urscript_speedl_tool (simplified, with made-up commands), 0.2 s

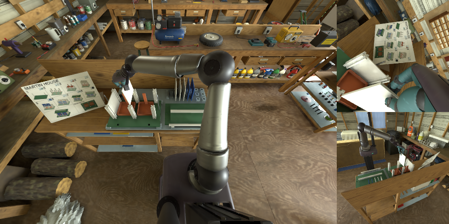R -274 488 520, -3 94 33, -100 -6 7, 0, tips 15 38 125, 25 52 126, 9 54 125, -9 41 58, -19 35 59. Base. Head 0 56. Camera 808, 0 83 56, 100 0 0

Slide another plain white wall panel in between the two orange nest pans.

speedl(in_tool([0.015, -0.003, 0.013, 0.00, 0.00, 0.00]), a=5)
rq_move(255)
set_thumb([0.000, 0.000, 0.000])
set_index([0.000, 0.000, 0.000])
set_middle([0.000, 0.000, 0.000])
set_ring([0.000, 0.000, 0.000])
set_little([0.000, 0.000, 0.000])
set_base([0.000, 0.000, 0.00])
set_head([0.00, 0.00])
